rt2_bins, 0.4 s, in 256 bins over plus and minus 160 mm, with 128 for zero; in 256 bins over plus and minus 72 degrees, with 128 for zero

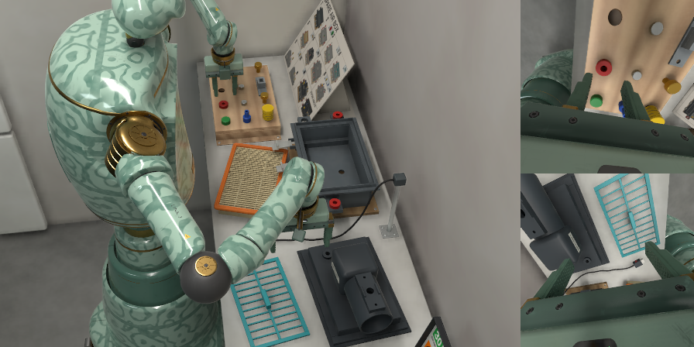R 391 -310 219, 1 0 -100, -100 -5 -1, 110. L 245 383 105, 0 0 -100, 100 6 0, 45. Base. Camera 246 -1229 1397, 4 70 -72, 100 -7 -1

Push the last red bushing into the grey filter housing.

0 128 128 128 128 128 128 0 124 131 113 128 128 128 150 128 128 128
